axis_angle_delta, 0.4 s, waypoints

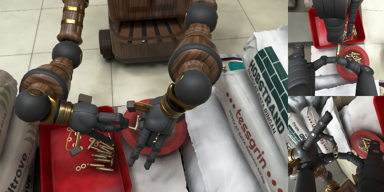R 689 -134 368, 4 88 -47, -33 -43 -84, 7, tips 0 -14 129, 23 92 138, 0 11 130, -23 93 138. L 693 -95 342, -14 -47 -87, -99 11 10, 0, tips 0 11 128, 23 -88 141, 0 -6 130, -23 -88 141. Camera 1101 -125 992, -63 6 -77, 11 99 -1

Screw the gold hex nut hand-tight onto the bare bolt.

right position: -0.1 0.1 0.1; rotation: 0.04 0.88 -0.47 47.7; gripper: 0.0; thumb: 0.0 0.5 -0.3; index: 0.0 -0.3 0.2; middle: 0.0 -0.8 -0.4; ring: 0.0 -0.8 0.5
left position: 0.0 0.0 0.0; thumb: 0.0 -1.1 -0.7; index: 0.0 0.0 0.0; middle: 0.0 1.9 -1.4; ring: 0.0 0.0 0.0
